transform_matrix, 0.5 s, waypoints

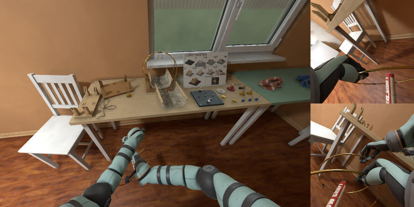R 452 139 617, 21 28 -94, 92 28 29, 0, tips 11 48 99, 17 35 102, 3 37 104. L 541 178 627, 0 -8 -100, -34 -94 7, 0, tips 10 -43 102, 18 -40 104, 3 -44 106. Base. Head 0 32. Camera 173 1 1336, 74 0 -67, 0 -100 0
right matrix: -0.345 0.915 0.208 0.452 0.918 0.282 0.281 0.139 0.198 0.287 -0.937 0.617; gripper: 0.000; thumb: 0.011 0.048 0.099; index: 0.017 0.035 0.102; middle: 0.003 0.037 0.104
left matrix: 0.942 -0.337 0.002 0.541 -0.336 -0.939 -0.077 0.178 0.027 0.072 -0.997 0.627; gripper: 0.000; thumb: 0.010 -0.043 0.102; index: 0.018 -0.040 0.104; middle: 0.003 -0.044 0.106
base: 0.000 0.000 0.000
head: 0.000 0.559

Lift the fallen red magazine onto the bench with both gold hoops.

right matrix: -0.336 0.918 0.212 0.452 0.921 0.273 0.279 0.139 0.198 0.289 -0.937 0.628; thumb: 0.016 0.060 0.092; index: 0.016 0.025 0.096; middle: 0.004 0.031 0.100
left matrix: 0.939 -0.345 -0.006 0.541 -0.344 -0.935 -0.082 0.178 0.022 0.079 -0.997 0.639; thumb: 0.009 -0.052 0.098; index: 0.017 -0.035 0.102; middle: 0.004 -0.037 0.103
head: 0.002 0.561
